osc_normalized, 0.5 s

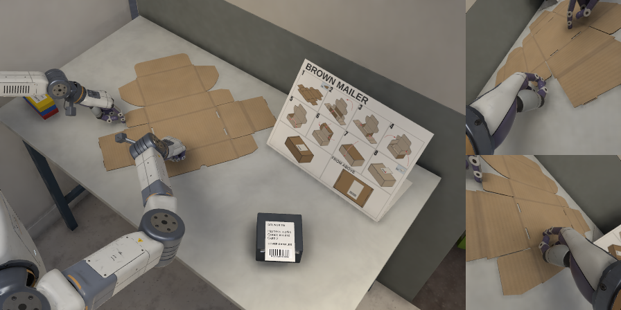R 558 221 8, 0 2 -100, 87 49 1, 0, tips 32 78 94, 29 111 121, 6 40 64, -10 38 59, -22 38 54. L 476 481 11, 2 -1 -100, -97 26 -2, 0, tips 33 -78 94, 28 -98 125, 5 -40 64, -10 -38 59, -22 -38 55. Base. Camera 190 -648 1219, 36 51 -79, 82 -57 0

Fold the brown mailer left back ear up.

[0.000, 0.000, 0.000, 0.000, 0.000, 0.000, 1.00, 0.000, 0.000, 0.000, 0.000, 0.000, 0.000, 0.000, 0.000, 0.000, 0.000, 0.000, 0.000, 0.000, 0.000, 0.000, 0.006, -0.001, 0.019, -0.067, -0.232, -0.010, 1.00, 0.000, 0.000, 0.000, 0.003, -0.052, -0.018, 0.000, 0.000, 0.000, 0.000, 0.000, 0.000, 0.000, 0.000, 0.000, 0.000, 0.000, 0.000]
